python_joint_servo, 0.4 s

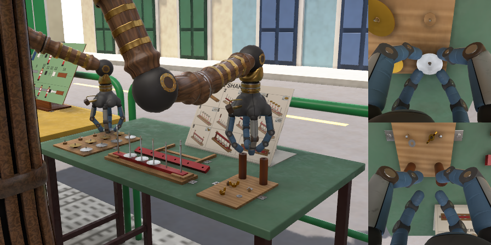R joints 90 24 -89 101 25 -101 -41, 537 -421 113, 0 0 -100, 71 70 0, 39, tips 0 -30 179, 29 0 179, 0 29 179, -29 0 179. L joints 64 56 -111 77 58 -65 -19, 620 417 23, 0 0 -100, -70 71 0, 45, tips 0 32 178, 32 0 178, 0 -32 179, -33 0 178. Torso joints 616. Base. Camera -557 -1135 520, 72 65 -24, 67 -74 -2
right.servo_j([1.578, 0.424, -1.549, 1.765, 0.431, -1.755, -0.723])
right.gripper.move(0.039)
right.move_thumb(0.000, -0.030, 0.179)
right.move_index(0.029, 0.000, 0.179)
right.move_middle(0.000, 0.029, 0.179)
right.move_ring(-0.029, 0.000, 0.179)
left.servo_j([1.117, 0.971, -1.939, 1.338, 1.010, -1.133, -0.328])
left.gripper.move(0.045)
left.move_thumb(0.000, 0.032, 0.178)
left.move_index(0.032, 0.000, 0.178)
left.move_middle(0.000, -0.032, 0.179)
left.move_ring(-0.033, 0.000, 0.178)
torso.move(0.616)
base.move(0.000, 0.000, 0.000)

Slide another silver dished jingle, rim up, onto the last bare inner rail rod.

right.servo_j([1.580, 0.424, -1.550, 1.764, 0.431, -1.753, -0.724])
right.gripper.move(0.040)
right.move_index(0.030, 0.000, 0.179)
right.move_middle(0.000, 0.030, 0.179)
right.move_ring(-0.030, 0.000, 0.179)
left.servo_j([1.134, 1.003, -1.945, 1.410, 1.017, -1.165, -0.288])
left.gripper.move(0.030)
left.move_thumb(0.000, 0.029, 0.177)
left.move_index(0.029, 0.000, 0.177)
left.move_middle(0.000, -0.027, 0.176)
left.move_ring(-0.029, 0.000, 0.177)
